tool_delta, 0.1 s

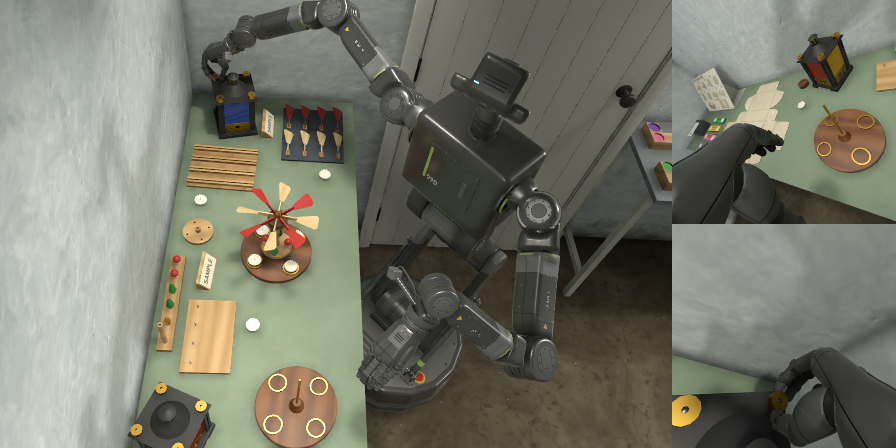R -254 1344 1510, 0 100 0, -95 0 31, 16, tips 13 32 123, 24 64 125, 6 62 124, -9 40 64, -21 39 57. L 225 1234 514, 0 100 0, 74 0 67, 96, tips 15 12 123, 21 -106 124, 4 -106 125, -13 -107 122, -28 -104 102. Base. Camera 1521, 8 81 57, 99 -10 0

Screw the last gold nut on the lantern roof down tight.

R502501498500500531486t505521493i498489497m500491496r500500498l501500498 L500500500 B500500500
